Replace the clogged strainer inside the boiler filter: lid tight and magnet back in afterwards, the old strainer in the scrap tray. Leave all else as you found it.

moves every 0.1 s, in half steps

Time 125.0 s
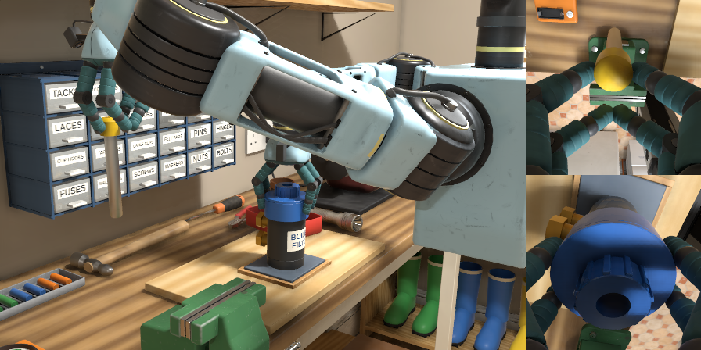C514 R512579516500600500595500468070t519457631i519543631m481543631r481457631e576523558 L451530446500600501554499584021t519519631i519481631m481494627r481506627e481503381

R503498500500648500500 Li498522491
R503498500500648500500 Li498522491
R503498500500648500500e497490497 Li498522491
R503498500500642500500 Li498522491
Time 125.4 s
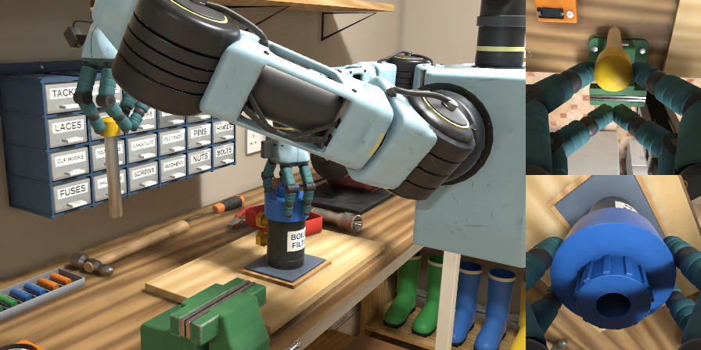C514 R512579516500600500530500405070t519457631i519543631m481543631r481457631e576522558 L451530445500600501554499584021t519519631i519481631m481494627r481506627e481503381

R503498500500602500500 Li498522491
R503498500500558500500 Li498522491
Li498522491
Li498522491
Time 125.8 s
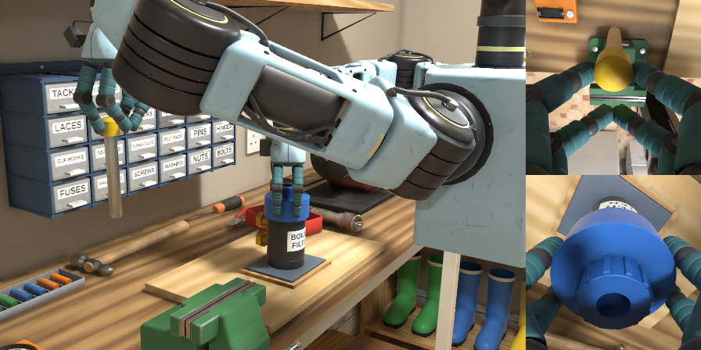C514 R512579516500600500496500400070t519457631i519543631m481543631r481457631e576521558 L451530445500600501554499584021t519519631i519481631m481494627r481506627e481503381

Li498522491
Li498522491
R503498500500508500500 Li498522491
R503498500500520500500 Li498522491
R503498500500530500500 Li498522491
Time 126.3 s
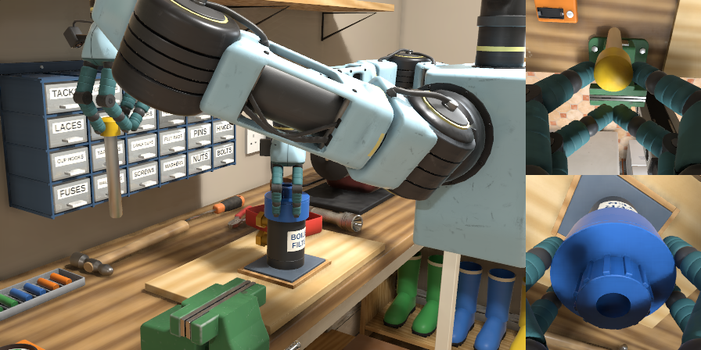C514 R512579516500600500492500400070t519457631i519543631m481543631r481457631e576521558 L451530446500600501554499584021t519519631i519481631m481494627r481506627e481503381

R503498500500536500500 Li498522491
R503498500500532500500 Li498522491
Li498522491
Li498522491
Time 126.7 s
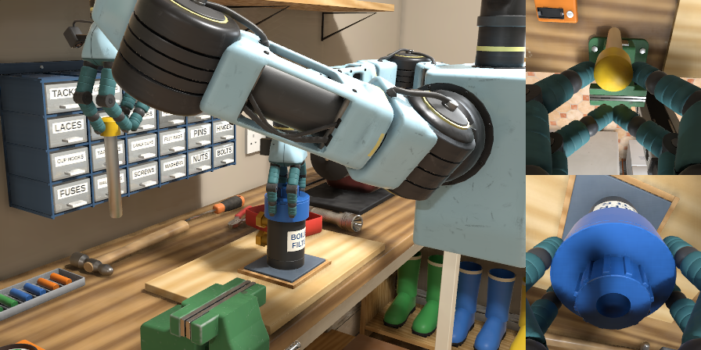C514 R512579516500600500476500403070t519457631i519543631m481543631r481457631e576521558 L451530445500600501554499584021t519519631i519481631m481494627r481506627e481503381

Li498522491
R503498500500504500500 Li498522491
Li498522491
Li498522491
Ri501457489m501457489r501542490 Li498522491
R503498500500508500500i501457489m501457489r501542490 Li498522491
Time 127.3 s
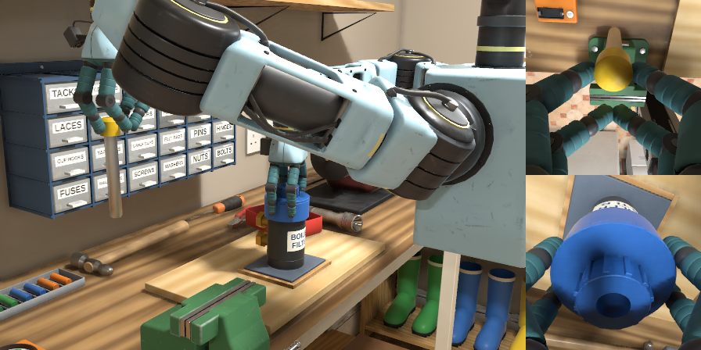C514 R512579516500600500475500403070t519457631i519543631m481543631r481457631e576521558 L451530445500600501554499584021t519519631i519481631m481494627r481506627e481503381

R503498500500514500500i501457489m501457489r501542490 Li498522491
R503498500500520500500i501457489m501457489r501542490 Li498522491
R504498501500522500500i501457489m501457489r501542490 Li498522491
Ri501457489m501457489r501542490 Li498522491
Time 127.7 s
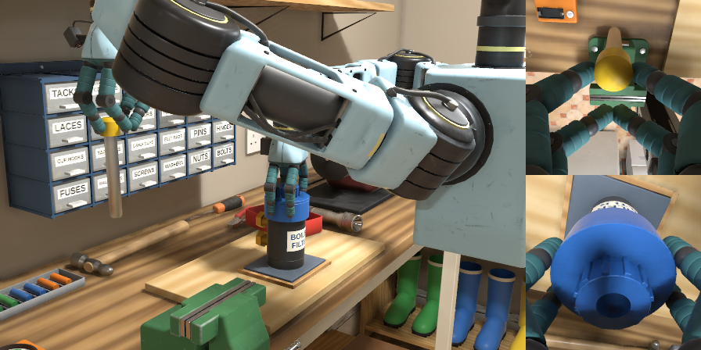C514 R512579516500600500470500405070t518457631i519543631m481544631r481457631e576521558 L451530446500600500554499584021t519519631i519481631m481494627r481506627e481503381

R503498500500500500500i501457489m501457489r501542490 Li498522491
Ri501457489m501456489r501542490 Li498522491
Ri501457489m501457489r501542490 Li498522491
Ri501457489m501457489r501542490 Li498522491
Ri501457489m501457489r501542490 Li498522491
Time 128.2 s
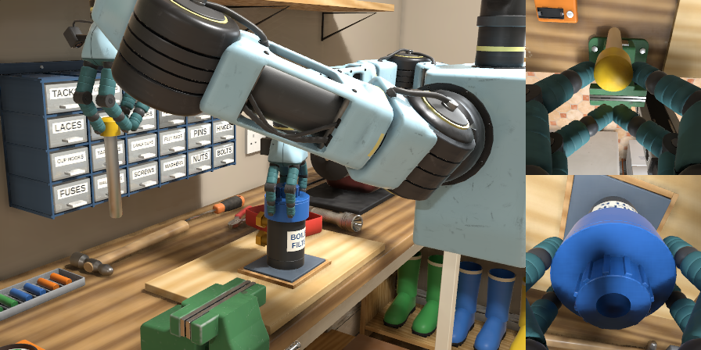C514 R512579516500600500472500404070t519457631i519543631m481543631r481457631e576521558 L451530445500600501554499584021t519519631i519481631m481494627r481506627e481503381

Rt499524497i501463492m501462492r501537493 Li498522491
Rt500510500i501484499m501484499r501516499 L514498511i498522491
R503496500t500499500i500501500m500501500r500499500 L529498525i498522491
R503480500t500497500i500503500m500503500r500497500 L552500550i498522491
R503458500t500496500i500505500m500504500r500496500 L573500572i498522491
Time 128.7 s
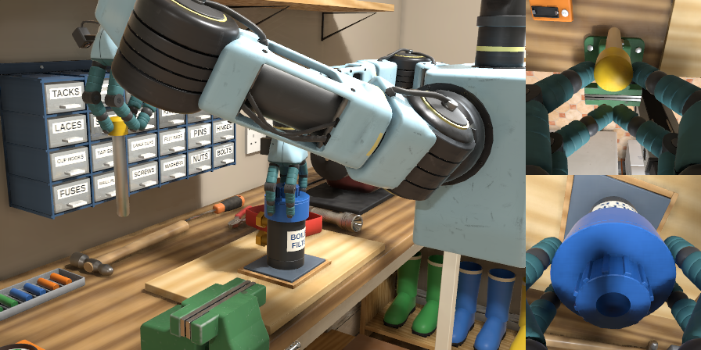C514 R512579516500600500471500404075t519454631i519545631m481546631r481454631e576521558 L454530449500600500553500585021t519519631i519481631m481494627r481506627e481503382

R507428501t500494500i500506500m500506500r500494500 L591502593i498522491
R510408504t500495500i500506500m500505500r500494500 L603504604i498522491e496472568
R524410515t500497500i500503500m500503500r500497500 L607504608i498522491e499470579
R542426529 L609504612i498522491e504468589
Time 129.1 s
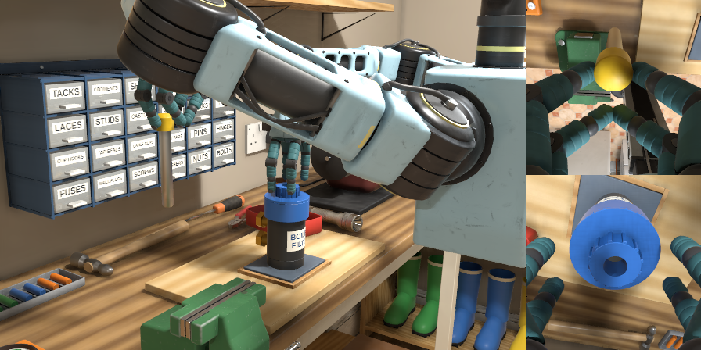C514 R513566516500600500470500405086t519449631i519551631m481550631r481449631e578516558 L469531464500600500554500584021t519519631i519481631m481494627r481506627e480499392

R571452551t500501500i500499500r500501500 L609504612i498522491e508470596
R595472571 L610504613i498522491
R617486586 L612504612i498522491
R627490593 L612504612i498522491
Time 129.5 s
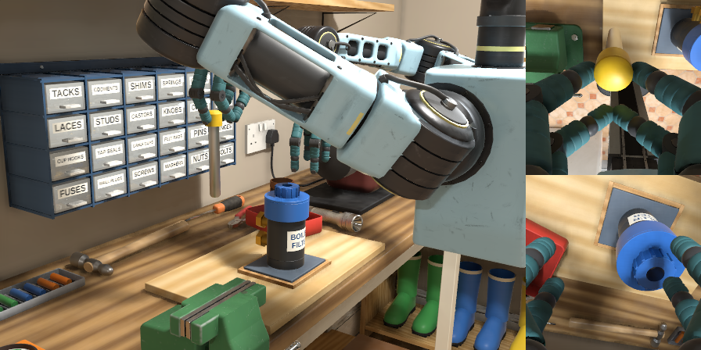C514 R526560526499600500470499405085t519449631i519550631m481551631r481449631e592515564 L486532482500600500554500584021t519519631i519481631m481494627r481506627e482494408

R633492596 L610506610i498522490
R634494594 L609506609i498522490
R631494592 L606506606i498522490e554488615
R624494587 L600504601i498522491e561490607
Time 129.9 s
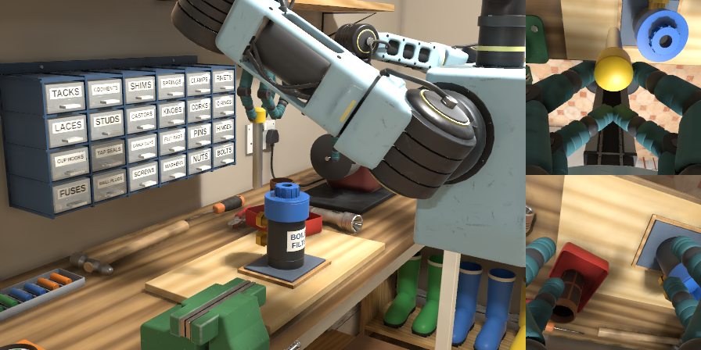C514 R544559540499600500470499405085t519450631i519550631m481551631r481449631e618520566 L501533498500600499554501584021t519519631i519481631m481494627r481506627e489492426

R605496572 L583504581i498521491
R579496553 L562502559i498521491
R549498530 L536500534i498521491
R523498514 L517500517i498521491
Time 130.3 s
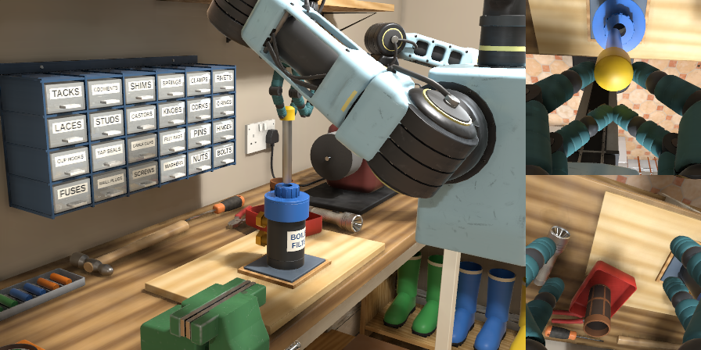C514 R561558552499600499470499405085t519450631i519550631m481551631r481449631e634523562 L515534511500600499554501584021t519519631i519481631m481494627r481506627e496491438

Li498521491
L501498499500500500500i498521491
Li498521491
Li498521491
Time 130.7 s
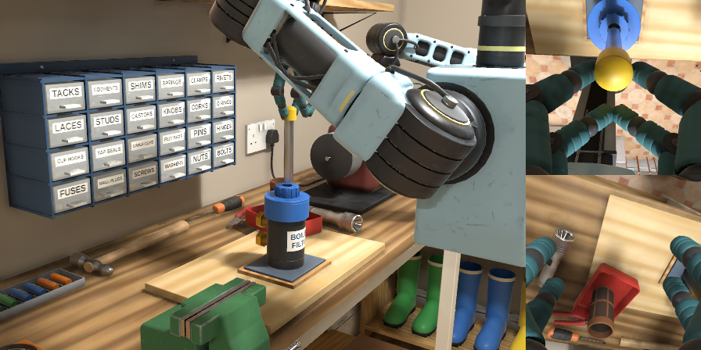C514 R562558553500600500470500405085t519450631i519550631m481551631r481449631e636523562 L516534513500600500554500584021t519519631i519481631m481494627r481506627e497491439

Li498521491
Li498521491
Li498521491
R498498493 L498498493i498521491
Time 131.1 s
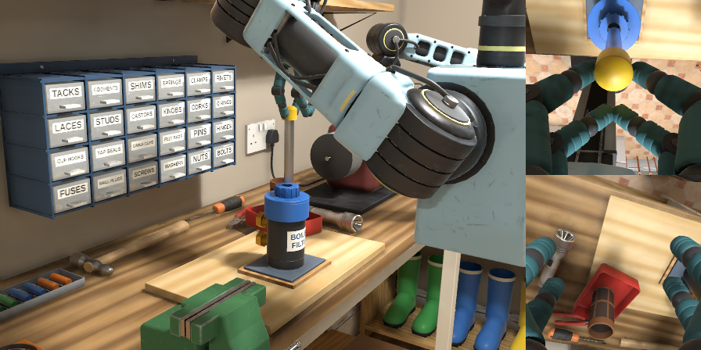C514 R562558553500600500470500405085t519450631i519550631m481551631r481449631e635523562 L516534513500600500554500584021t519519631i519481631m481494627r481506627e497491439

Li498521491
Li498521491
Li498521491
Li498521491
Li498521491
Li498521491
Li498521491
L497498497i498521491
L496500499i498521491
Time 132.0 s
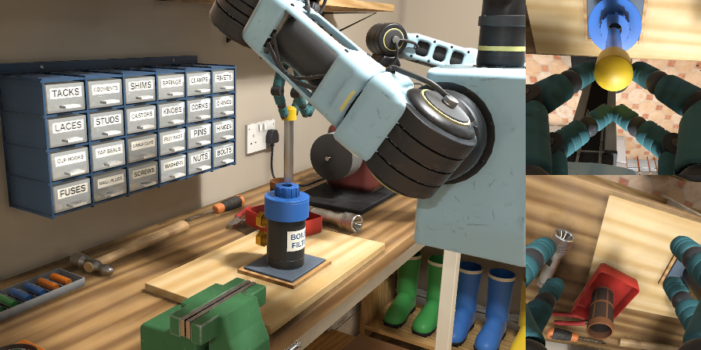C514 R562558553500600500470500405085t519450631i519550631m481551631r481449631e635523562 L516534513500600500554500584021t519519631i519481631m481494627r481506627e497491439

L497504500i498521491
L499510499i498521491
L500512497i498521491
L501512496i498521491
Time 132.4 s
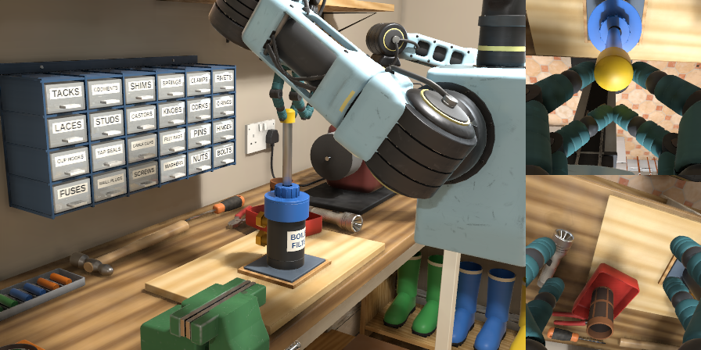C514 R562558553500600500470500405085t519450631i519550631m481551631r481449631e635523562 L515536513500600500554500584021t519519631i519481631m481494627r481506627e497492439

L501512496i498521491
L501510496i498521491
L501508496i498521491
Li498521491
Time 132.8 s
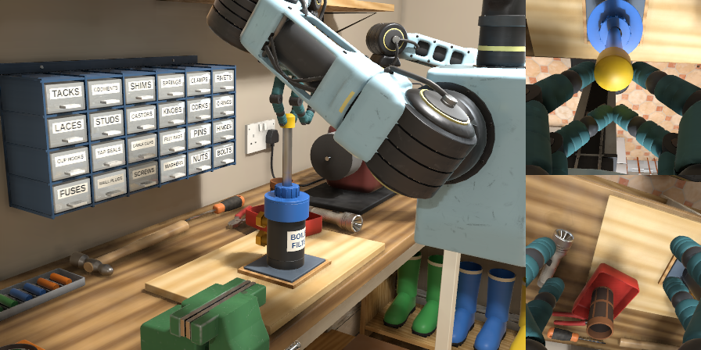C514 R562558553500600500470500405085t519450631i519550631m481551631r481449631e635523562 L515538513500600500554500584021t519519631i519481631m481494627r481506627e496492439

Li498521491
Li498521491
Li498521491
Li498521491
L500512497i498521491
L500532497i498521491
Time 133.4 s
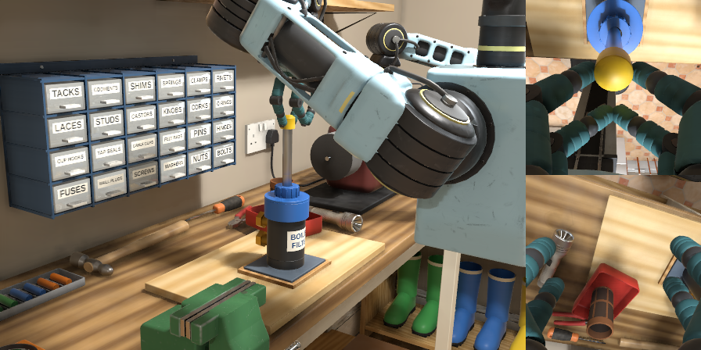C514 R562558553500600500470500405085t519450631i519550631m481551631r481449631e635523562 L515539513500600500554500584021t519519631i519481631m481494627r481506627e496493439

L501560496i498521491
L503582497i498521491
L503598497501500501500i498521491
L503604497i498521491
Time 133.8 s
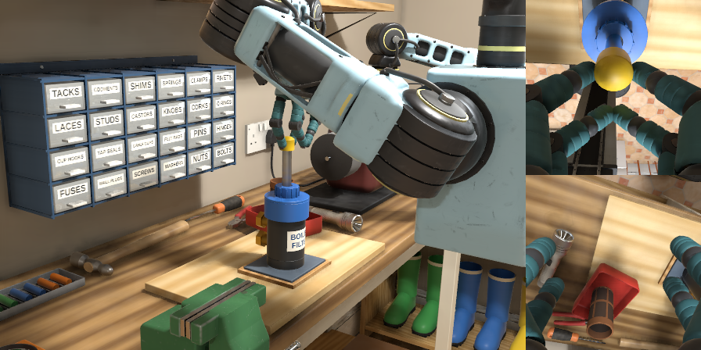C514 R562558553500600500470500405085t519450631i519550631m481551631r481449631e635523562 L515551513500600499553501584021t519519631i519481631m481494627r481506627e493497440

L503594497i498521491
L503578497i498521491
L503552497i498521491e496516504
L501528496i498521491
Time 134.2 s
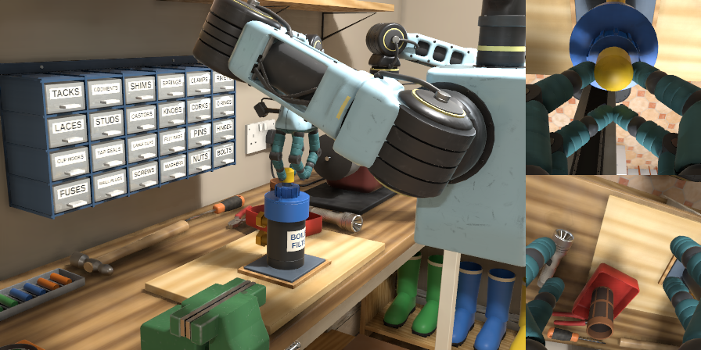C514 R562558553500600500470500405085t519450631i519550631m481551631r481449631e635523562 L515565513500600500554500584021t519519631i519481631m481494627r481506627e491502441

L501510496i498521491
Li498521491
Li498521491
Li498521491
Lt500492498i498514495m500504498r500496498
Lt500498500i500503499m500501500r500499500
L500494497t500502500i500498500m500498500r500502500
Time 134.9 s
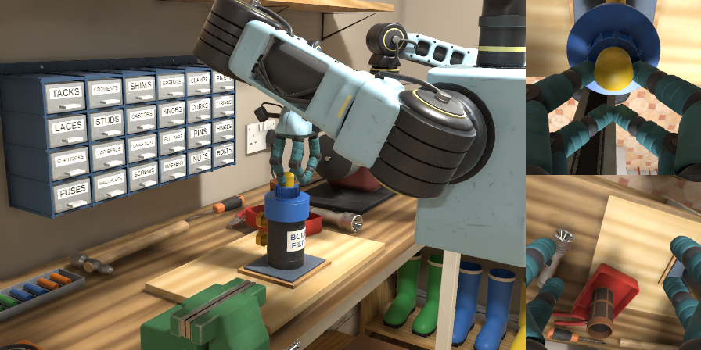C514 R562558553500600500470500405085t519450631i519550631m481551631r481449631e635523562 L516566513499600500554500584022t519519631i519481631m481494627r481506627e491502441

L500478497t500503500i500496500m500496500r500504500
L500454497t500506500i500494500m500490501r500509501
L500424494501500499500t500520499i500482499m500475503r500525503
L494406489t500529500i500472500m500464504r500537504
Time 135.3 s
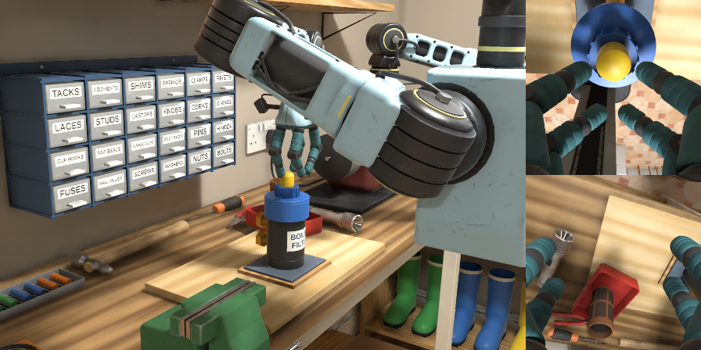C514 R562558553500600500470500405085t519450631i519550631m481551631r481449631e635523562 L515562513499600500554500584032t519524631i519476631m481487628r481512628e492500440

L481406474t500531500i500469500m500460503r500541503
L464416457t500519500r500530501
L446428438m500483499
L439440428m500492499
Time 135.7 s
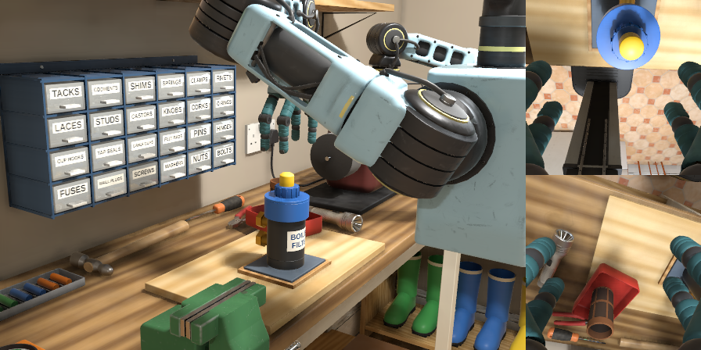C514 R562558553500600500470500405085t519450631i519550631m481551631r481449631e635523562 L512547510500600501554499584094t519556631i519446632m481448632r481552632e490495434

L445454433
L459468450r500502500
L477482469
hold
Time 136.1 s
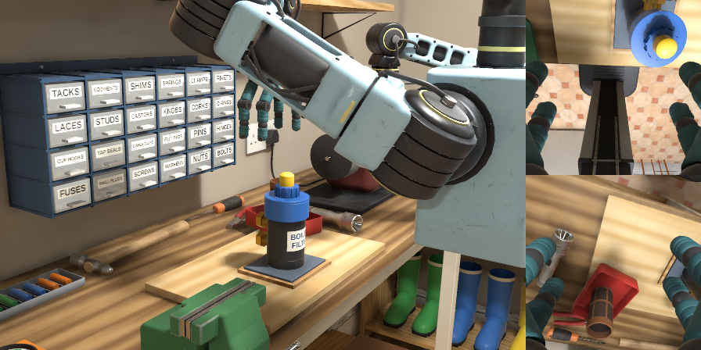C514 R562558553500600500470500405085t519450631i519550631m481551631r481449631e635523562 L503540500500600501554499584097t519557631i519443631m481443631r481557631e486494425

hold
hold
hold
hold
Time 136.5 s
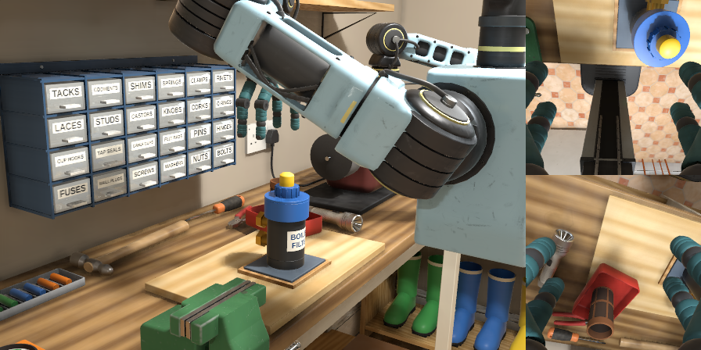C514 R562558553500600500470500405085t519450631i519550631m481551631r481449631e635523562 L502540499500600500554500584097t519557631i519443631m481443631r481558631e486494424

hold
hold
hold
hold
